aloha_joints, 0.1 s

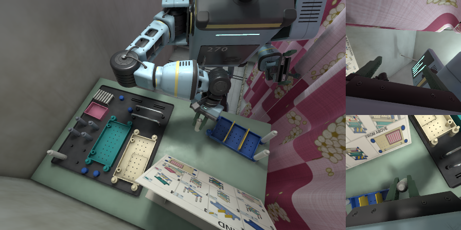R joints 118 33 -93 120 -109 101 -61, 469 -153 125, 35 -25 -90, -55 -83 1, 21. L joints -24 4 3 143 -11 52 104, 252 223 224, 55 -24 80, -81 9 58, 110. Torso joints 432. Base. Camera 741 -231 741, -46 -4 -89, -2 100 -3
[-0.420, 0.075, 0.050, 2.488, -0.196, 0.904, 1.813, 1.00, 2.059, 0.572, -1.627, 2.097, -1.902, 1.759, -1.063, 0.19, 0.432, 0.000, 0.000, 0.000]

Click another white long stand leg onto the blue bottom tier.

[-0.421, 0.076, 0.049, 2.488, -0.197, 0.905, 1.813, 1.00, 2.071, 0.451, -1.653, 2.047, -1.883, 1.752, -0.992, 0.00, 0.432, 0.000, 0.000, 0.000]
